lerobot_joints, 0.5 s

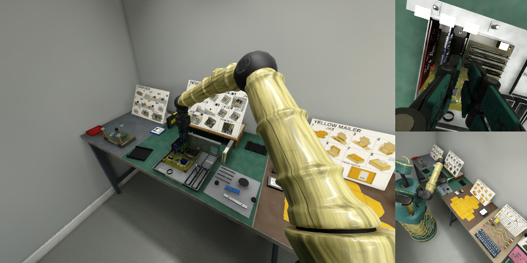R joints 118 6 29 70 -34 -57 70, 915 -62 153, 0 0 -100, -63 -77 0, 13. Torso joints 721. Base. Head -10 35. Camera 137 -16 727, 81 -14 -57, -17 -98 0
{"j1.pos": 117.8, "j2.pos": 5.7, "j3.pos": 29.2, "j4.pos": 70.2, "j5.pos": -34.5, "j6.pos": -56.8, "j7.pos": 69.7, "grip.pos": 12, "t1.pos": 721.4, "forward.pos": 0.0, "left.pos": 0.0, "turn_left.pos": 0.0, "pan.pos": -10.0, "tilt.pos": 35.1}

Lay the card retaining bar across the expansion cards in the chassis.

{"j1.pos": 122.2, "j2.pos": 6.5, "j3.pos": 27.9, "j4.pos": 75.0, "j5.pos": -32.5, "j6.pos": -55.9, "j7.pos": 74.5, "grip.pos": 47, "t1.pos": 721.5, "forward.pos": 0.0, "left.pos": 0.0, "turn_left.pos": 0.0, "pan.pos": -9.9, "tilt.pos": 35.0}
